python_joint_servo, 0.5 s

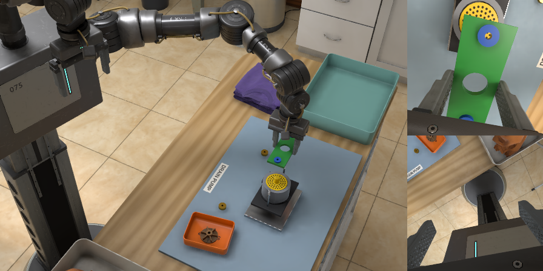R joints 159 -2 -99 95 -63 67 -161, 314 38 1474, 0 0 -100, 0 -100 0, 110. L joints 100 51 -117 67 -74 13 35, 561 533 1067, 0 0 -100, -95 -31 0, 55. Torso joints 890. Base. Camera 1213 -418 2281, -51 47 -72, 69 73 -1
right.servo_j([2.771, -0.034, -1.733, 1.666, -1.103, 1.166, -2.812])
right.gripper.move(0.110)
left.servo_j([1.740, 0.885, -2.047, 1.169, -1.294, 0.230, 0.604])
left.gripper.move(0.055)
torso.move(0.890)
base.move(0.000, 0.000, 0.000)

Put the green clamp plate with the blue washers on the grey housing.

right.servo_j([2.768, -0.035, -1.731, 1.668, -1.103, 1.163, -2.809])
left.servo_j([1.720, 0.768, -2.033, 1.160, -1.283, 0.240, 0.715])
left.gripper.move(0.045)
